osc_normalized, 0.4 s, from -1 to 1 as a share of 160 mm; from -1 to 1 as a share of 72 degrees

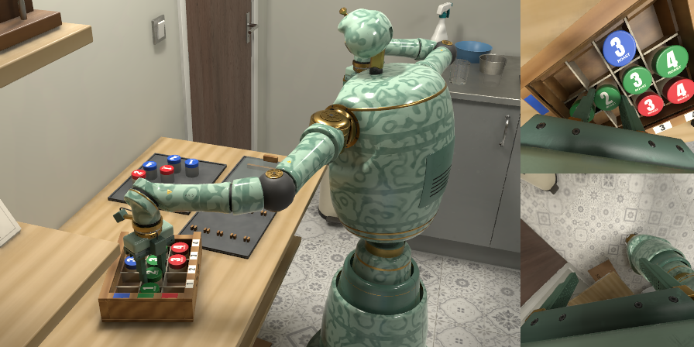R 341 -353 990, 0 0 -100, -100 8 0, 110. L 234 741 915, 0 0 -100, -9 -100 0, 43. Base. Camera -695 1464 1820, 56 -68 -48, -77 -64 1

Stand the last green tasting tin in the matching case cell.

[0.000, 0.000, 0.000, 0.000, 0.000, 0.000, -1.00, 0.002, 0.002, -0.026, -0.001, 0.000, 0.001, -0.05, 0.000, 0.000, 0.000]
